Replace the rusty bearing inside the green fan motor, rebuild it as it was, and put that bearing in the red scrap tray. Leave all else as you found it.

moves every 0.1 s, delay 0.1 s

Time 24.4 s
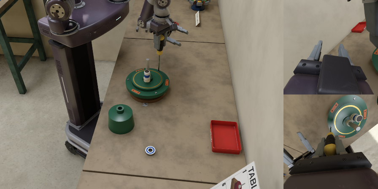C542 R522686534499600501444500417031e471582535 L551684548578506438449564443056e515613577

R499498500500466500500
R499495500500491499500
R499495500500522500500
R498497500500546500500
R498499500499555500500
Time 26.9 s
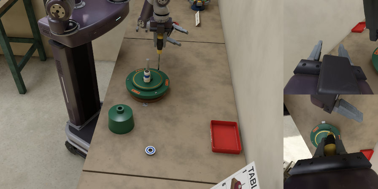C542 R522685534499600499596500474031e470581536 L552684548578507438449564443056e515613577

R499503500500512499500
R499502500500502500500
hold
R498500500500500500500
hold
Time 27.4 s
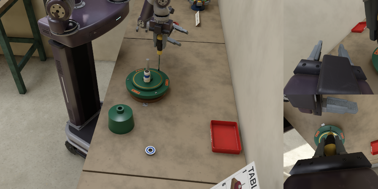C542 R522686534500600499593500463031e470582536 L551684548578507438449564443056e515613577

R499500500500496500500
R499501500500476500500
R499502499500454500500
R499502499500444500500
R499502499500442500500
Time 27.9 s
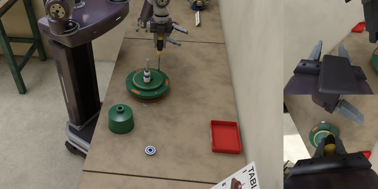C542 R522686534501600499598499518031e470582535 L551684548578506438449564443056e515613577

R499502500500441500500
R498502500499441500500
R498502500499441499500
R498502499500441500500
R499502499500441500500
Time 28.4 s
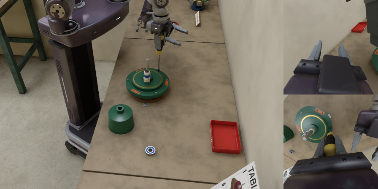C542 R522686534502600501528499596031e470581535 L551684548578506438449564443056e515613577

R499502499499442500500
R499502500499442499500
R499502500499442499500
R499502499499442499500
R499502499500441499500
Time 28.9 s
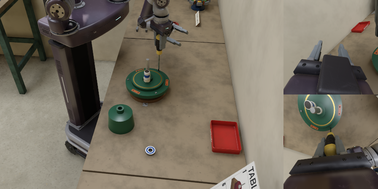C542 R522686534501600502428499570031e470582535 L551684548578506438449564443056e515613577

R499502499500442499500
R499502500499442499500
R499502500499442499500
R499503500500441499500
R499503500500442499500
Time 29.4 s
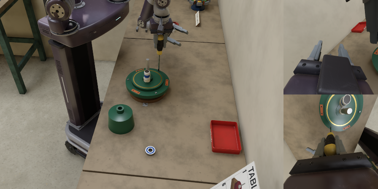C542 R522686534499600502405500468031e471582535 L551684548578506438449564443056e515613577

R499503500500442499500
R499503500500441499500
R499502500500445499500
R499499500500466499500
R499496500500491500500
